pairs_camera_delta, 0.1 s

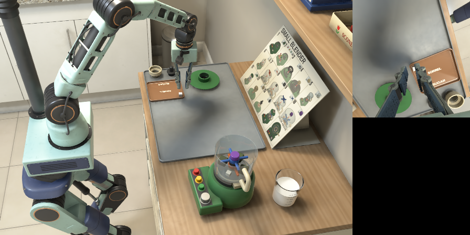R 27 -139 1555, -2 72 69, -100 2 -4, 21. Base. Camera 1080, 0 -72 -70

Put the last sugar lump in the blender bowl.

position x=-6 y=-2 z=+25 rotation rx=+0.5 ry=-0.7 rz=-0.7 | base forward=+0 left=+0 turn_left=+0.0
